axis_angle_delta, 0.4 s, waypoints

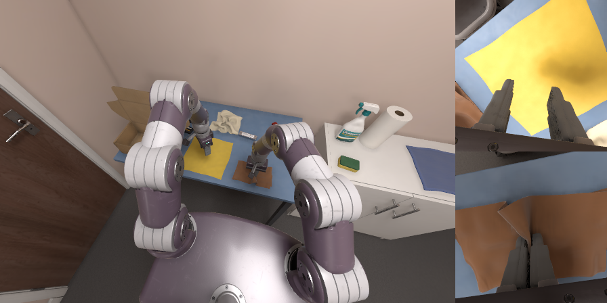R 451 -15 826, -1 0 -100, 0 100 0, 7. L 472 248 924, 0 0 -100, 71 70 0, 44. Base. Camera 13 19 1633, 55 14 -82, 24 -97 0

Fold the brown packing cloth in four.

right position: 0.2 -0.3 6.0; rotation: 0.00 0.00 1.00 3.7; gripper: 0.2
left position: -0.1 0.0 0.0; rotation: 0.52 -0.46 0.72 0.1
base: 0.0 0.0 0.0
